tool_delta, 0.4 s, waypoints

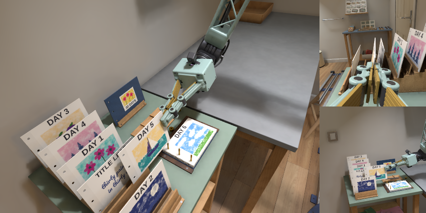R -14 415 423, -54 20 -82, -79 21 57, 1. Base. Camera 574, -5 66 75, 100 7 0

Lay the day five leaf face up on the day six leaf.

R486500408504499519499 B500500500
